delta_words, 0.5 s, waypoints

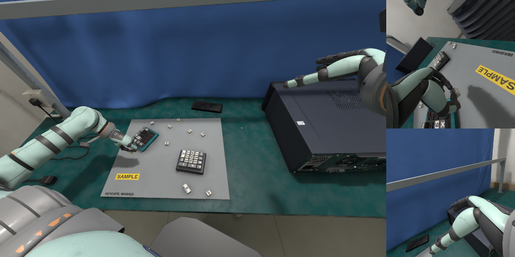R 200 154 246, -45 56 70, 83 -4 56, 81, tips 13 -10 103, 18 89 104, 3 90 105. L -297 523 317, 0 100 -1, -99 0 15, 5, tips 14 -26 91, 15 -50 92, 5 -38 54. Base. Camera 594, -5 77 63, 100 6 0

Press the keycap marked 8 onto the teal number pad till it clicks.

R right 0i500500500m500500500 L right 13 away 65 tipaway 1 ccw 55 close 5t500496498i500504498m500501501 B500500500
